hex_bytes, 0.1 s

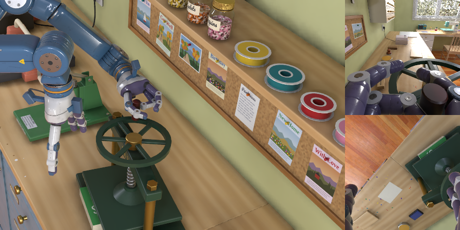R -165 782 921, 7 100 0, 23 -2 97, 126, tips 0 -75 146, 12 74 147, -12 74 147. L 24 862 1184, 53 15 -84, -85 3 -53, 6, tips 0 28 145, 12 -6 145, -12 17 83. Camera 2036, 5 59 80, 100 -9 0

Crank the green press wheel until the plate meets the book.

8067F180280C81C800000800800800800800800800800800802809808800800800AE380087E7E7800800800800800800
